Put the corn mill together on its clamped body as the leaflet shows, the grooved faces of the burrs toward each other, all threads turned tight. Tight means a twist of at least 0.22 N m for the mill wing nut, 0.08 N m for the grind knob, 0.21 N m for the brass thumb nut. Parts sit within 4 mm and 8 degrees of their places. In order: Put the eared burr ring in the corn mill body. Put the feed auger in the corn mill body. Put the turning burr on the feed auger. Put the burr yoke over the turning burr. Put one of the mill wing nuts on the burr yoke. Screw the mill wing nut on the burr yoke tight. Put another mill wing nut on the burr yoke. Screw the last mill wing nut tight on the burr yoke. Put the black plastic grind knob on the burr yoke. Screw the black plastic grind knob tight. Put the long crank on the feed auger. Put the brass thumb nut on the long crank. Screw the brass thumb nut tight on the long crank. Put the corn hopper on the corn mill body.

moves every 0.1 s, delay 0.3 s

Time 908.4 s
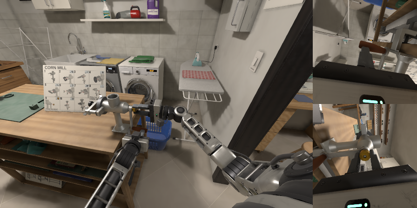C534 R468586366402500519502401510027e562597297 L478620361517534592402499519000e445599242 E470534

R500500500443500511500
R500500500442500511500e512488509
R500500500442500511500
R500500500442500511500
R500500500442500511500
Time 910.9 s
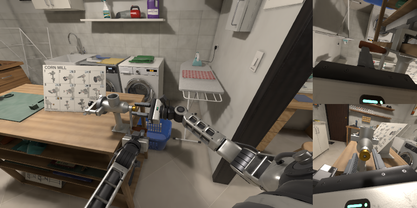C534 R468586366402500519515442580040e566593299 L478620361517534592402499519000e445599242 E470534

R500500500558500490500
R500500500557500489500e492504496
R500500500557500489500
R500499500557500489500
R500500500557500489500
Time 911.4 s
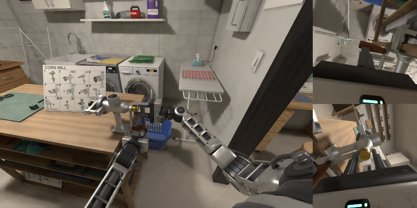C534 R469586366402500519498401488040e561598296 L478620361517534592402499519000e445599242 E470534

R499500500557499489500
R500500500558499489500
R500500500558500489500
R500500500557500489500
R499500500557500489500
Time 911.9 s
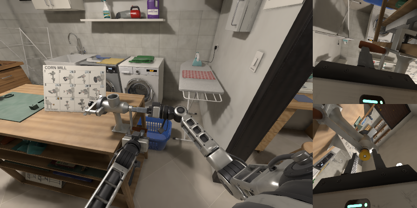C534 R468586366402500518483463408040e556600294 L478620361517534592402499519000e445599242 E470534

R500500500554500490500
R500500499534500494500
R500500500513500498500
hold
hold
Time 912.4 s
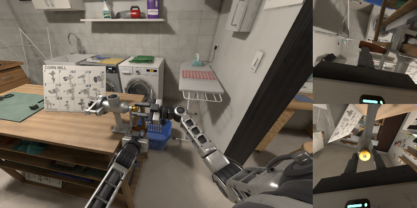C534 R468586366402500518485553417040e553601292 L478620361517534592402499519000e445599242 E470534

R500500500499500500460
hold
hold
hold
R500500500496500501500
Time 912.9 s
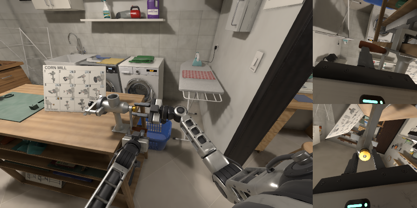C534 R468586366402500518485554417027e553601293 L478620361517534592402499519000e445599242 E470534

R500500500477500504500e506498502
R500500500456500508500
R500500500445500510500
R500500500443500511500
R500500500442500511500
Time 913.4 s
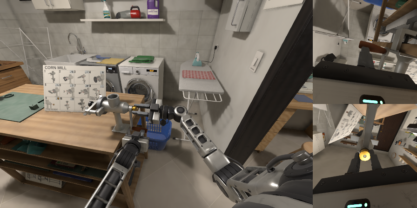C534 R468586366402500518482524405027e555600293 L478620361517534592402499519000e445599242 E470534

R500500500442500511500
R500500500443500511500
R500500500443500511500
R500500500442500511500e511494506
R500500500442500511500
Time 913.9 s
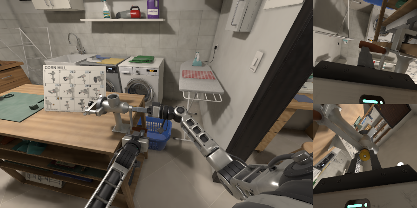C534 R468586366402500519487427433027e557599294 L478620361517534592402499519000e445599242 E470534

R500500500443500511500
R500500500443499511500
R500500500443499511500
R500500500442500511500
R500500500442500511500
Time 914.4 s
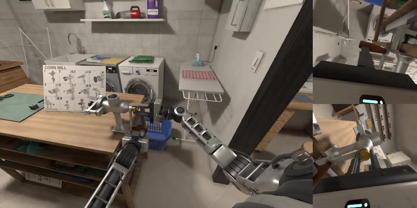C534 R468586366402500519506405531027e563596297 L478620361517534592402499519000e445599242 E470534

R500500501443500511500e512489509
R500500501443500511500
R501500501443500511500
R500500500443500511500
R500500500442500511500
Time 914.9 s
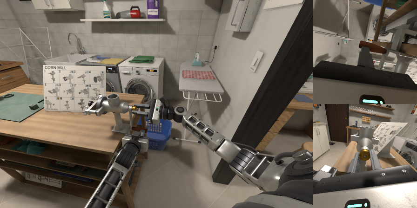C534 R468586366402500519519483597027e568591301 L478620361517534593402499519000e445599242 E470534

R500500500442500511500
R500500500447500510500
R501500500466500506500
R501500500487500502513
hold
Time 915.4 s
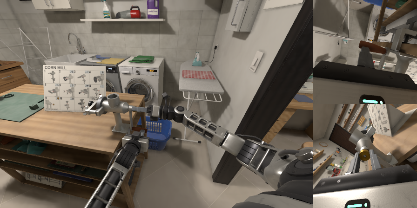C534 R468586366402500519513577563027e573585305 L478620361517534593402499519000e445599242 E470534

hold
hold
R499500500504499499500
R499500500523499496500
R500500500545500492500
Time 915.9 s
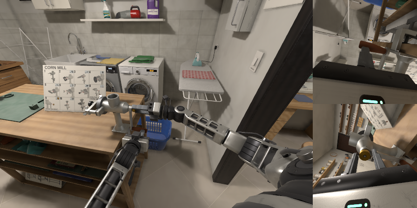C534 R468586366402501519511584553040e574584305 L478620361517534592402499519000e445599242 E470534

R500501500555500490500
R500500500557500489500
R500500500557500489500e491510493
R500500499557499489500
R500500500558499490500
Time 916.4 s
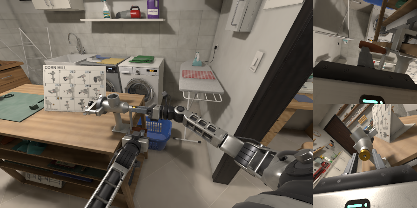C534 R468586367402501519519523596040e570590302 L478620361517534592402499519000e445599242 E470534

R500500500558500490500
R499500500557500489500
R500499500557500489500
R500500500557500489500
R500501500557500489500e493505496
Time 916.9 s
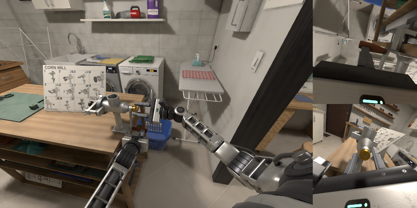C534 R468586366402500519512425566040e564595298 L478620361517534592402499519000e445599242 E470534

R499500500557499489500
R500499500558499489500
R500500500558500489500
R500500500557500489500
R500500500557500489500
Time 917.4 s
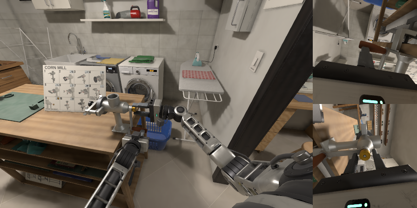C534 R468586366402500518494406467040e559598296 L478620361517534592402499519000e445599242 E470534

R500500500557500489500
R500501500557500489500
R500500500558499489500
R500500500558499489500
R500499500554500490500
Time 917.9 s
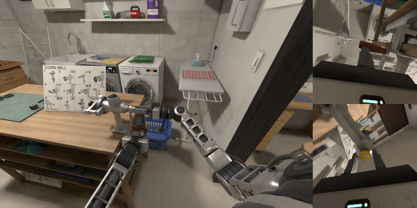C534 R468586366402501519481484403040e555600294 L478620361517534592402499519000e445599242 E470534

R499500500534500494500
hold
hold
R501500500500500500500
hold
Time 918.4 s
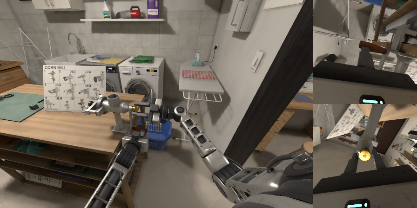C534 R468586366402501518485555418040e553601293 L478620361517534592402499519000e445599242 E470534

R500500500
R500500500500500500460
hold
R500500500
hold
R500500500496500501500
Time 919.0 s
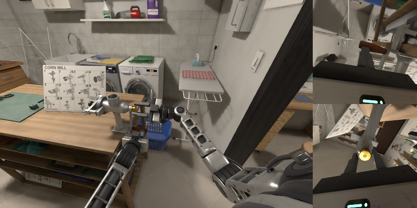C534 R468586366402501518485555418027e553601293 L478620361517534592402499519000e445599242 E470534

R500500500476500504500
R500500500455500508500e507497503
R500500500445500510500
R500500500443500511500
R500501500443500511500
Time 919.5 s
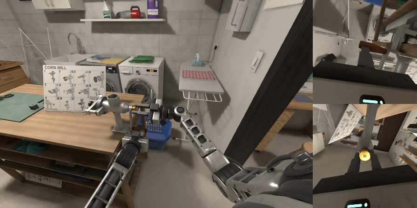C534 R468586366402500518482524405027e554601293 L478620361517534592402499519000e445599242 E470534

R500501500443500511500
R500501500442500511500
R500501500442500511500
R500501500442500511500e510494505
R500501500443500511500
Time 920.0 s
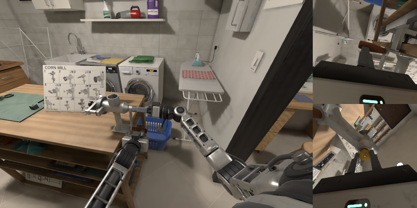C534 R468586366402500519487427433027e557599295 L478620361517534593402499519000e445599242 E470534

R500501500443500511500
R500501500442500511500
R500500500442500511500
R500500499443500511500
R500500499443500511500
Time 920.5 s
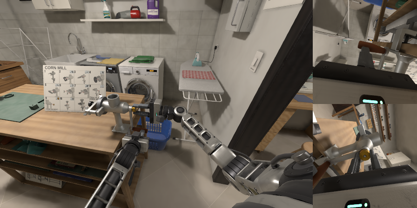C534 R468586367402500519506405531027e562596297 L478620361517534593402499519000e445599242 E470534

R500500499443500511500e511491508
R500500500443500511500
R500500500442500511500
R500500500442500511500
R500500500443500511500
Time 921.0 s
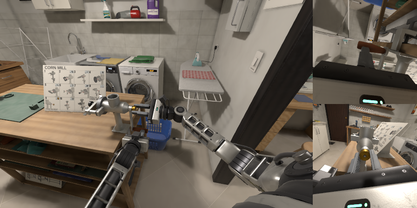C534 R468586366402500519519482597027e567592300 L478620361517534592402499519000e445599242 E470534

R500499500443500511500e511486509
R500499500447500511500
R500500500466500507500
R500500500487500503513
hold
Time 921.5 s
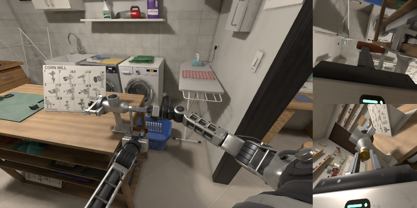C534 R468586366402500519512576563027e572586305 L478620361517534592402499519000e445599242 E470534

hold
hold
R500500500504500499500
R500500500524500495500
R500499500545500491500
R499500500555499490500
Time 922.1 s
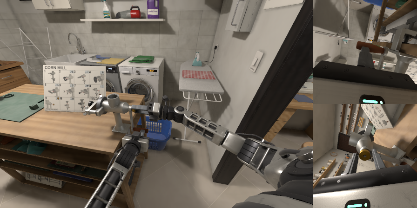C534 R468586366402500519510583555040e573586305 L478620361517534592402499519000e445599242 E470534

R499500500557499489500
R500501500557500489500
R500500500557500489500e492509494
R500500500557500489500
R500500500558499489500
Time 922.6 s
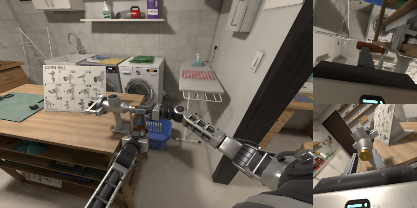C534 R468586366402501518518511598040e568592301 L478620361517534592402499519000e445599242 E470534

R500500500558499489500
R500500500557500490500
R500500500557500490500
R499500500557500489500
R499500500557500489500
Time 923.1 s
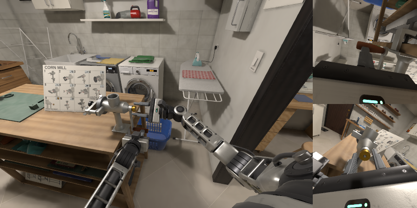C534 R468586366402501518510418556040e562596297 L478620361517534592402499519000e445599242 E470534

R500500500557499489500
R500500500557500489500e495502498
R500500500558500489500
R500500500558500489500
R500500500557500489500
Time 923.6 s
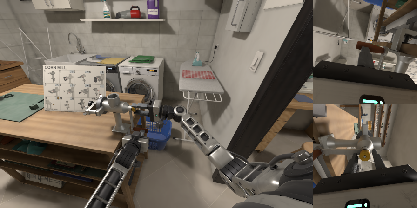C534 R468586366402501518492410457040e558599295 L478620361517534592402499519000e445599242 E470534

R500501500557500489500
R500500500557500489500
R500500500557500489500
R500500500554499490500
R500500500535500493500
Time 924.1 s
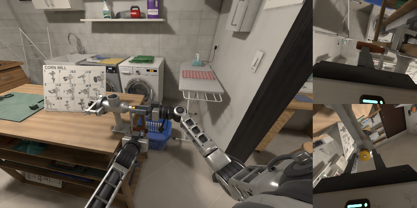C534 R468586366402500519481495402040e554601293 L478620361517534592402499519000e445599242 E470534

hold
R500500500
hold
R500500500500500500460
hold
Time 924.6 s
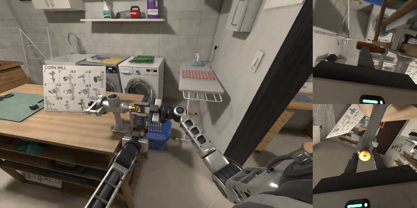C534 R468586366402501519484556418040e553601293 L478620361517534592402499519000e445599242 E470534

hold
hold
R500500500496500501500
R500500500476500505500
R500500500455500509500
R500500500445500511500
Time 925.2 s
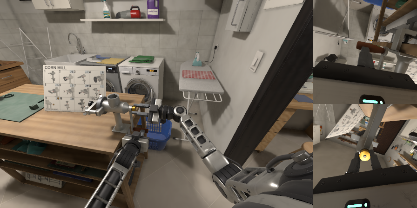C534 R468586366402501519484555418027e553601293 L478620361517534592402499519000e445599242 E470534

R500500500443500511500e508496504
R500500501443500511500
R500500501443500511500
R500500500442500511500
R500500500442500511500
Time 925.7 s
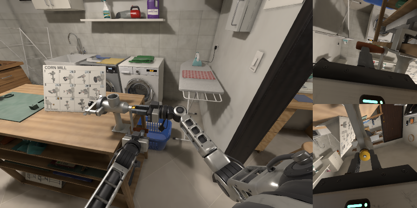C534 R468586366402501519482472406027e556600294 L478620361517534592402499519000e445599242 E470534

R500500500443500511500
R500500500443500511500
R500500500443500511500e510495505
R500501500442500511500
R500501500442500511500
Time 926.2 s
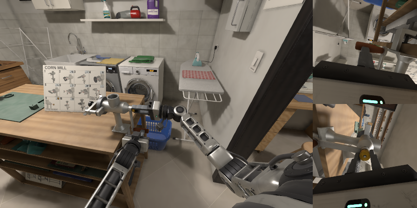C534 R468586367402501518495403478027e559598296 L478620361517534592402499519000e445599242 E470534

R500501500442500511500
R500501500442500511500
R500501500442500511500
R500500500442500511500
R500500500442500511500e513488508
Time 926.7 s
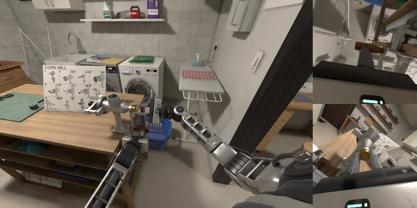C534 R468586367402500518513434574027e564595299 L478620361517534592402499519000e445599242 E470534

R500500500441500511500
R501500500441500510500
R501500500442500510500
R501500500446500510500
R501500500465500507500
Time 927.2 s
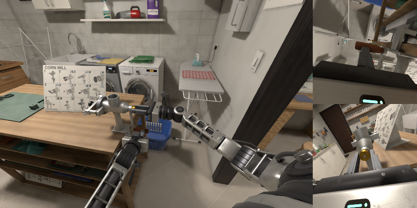C534 R468586366402500518517534593029e570589303 L478620361517534592402499519000e445599242 E470534

R500500500486500503500
hold
R500500500499500500500
hold
hold
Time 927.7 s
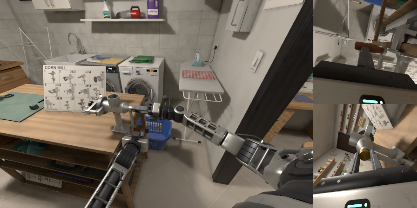C534 R468586366402500519510583556029e572586305 L478620361517534592402499519000e445599242 E470534

hold
R500500500499500500518
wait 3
R504500500
R511500498
R519499493 L499498495
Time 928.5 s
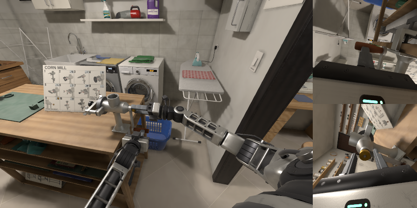C534 R468586366402500519510583555047e572586305 L478620361517534593402499519000e445599242 E470534

R525498487 L497495486
R522494476 L492491476499499500500
R509489463 L485487468498499501500
R498487456 L473484466496499504500
R495488458 L458483468492498508500
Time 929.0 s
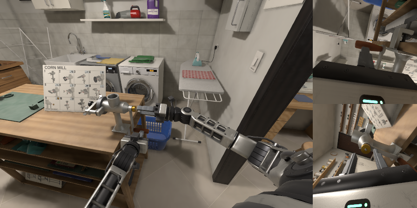C534 R477585361402500519511583555047e582584299 L476618356517534592402500518000e442602237 E470534

R496490466 L448482471489496510500
R496492475 L443481472488496510500
R497495485 L442481472488496510500
R499498493 L442480472488495509500e458485494
R500500498 L442480472487495508500
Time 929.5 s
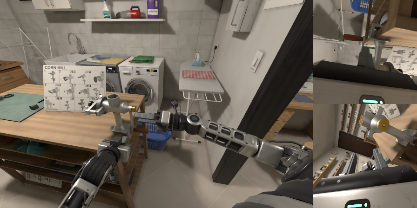C534 R476579341402500519511583555047e592579294 L454609339507549587402489514000e424602227 E470534

L442480471487494507500
L442480471487494506500
L442481471487493505500
L443481472487493505500
L447481473488493504500
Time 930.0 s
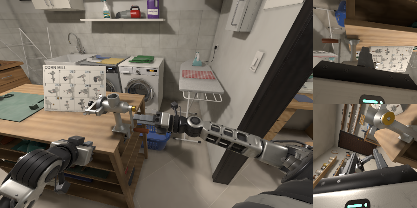C534 R475579339402500519510583555047e592578294 L424598323492567573403478509000e404594223 E470534

L456483478490494503500
L467488484493495502500
L480494490496497502500
L491497496
L498499499
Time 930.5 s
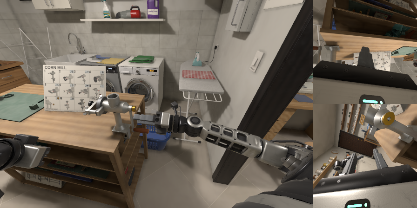C534 R475579339402500519510583555047e592579294 L400590311480579558404473503000e392584220 E470534

hold
hold
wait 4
R501500500508500499500
R501499500516500497500
R502499500525500495500
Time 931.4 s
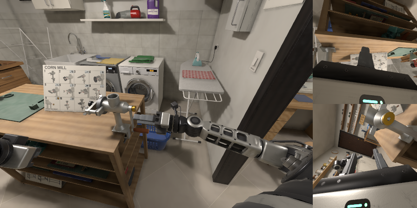C534 R475579339402500519510583555047e592578294 L397589310479579557404472503000e391583220 E470534

R503499500531500494500
R503499499535500493500
R503498499536500493500
R503498499536500493500
R503498499536500494500
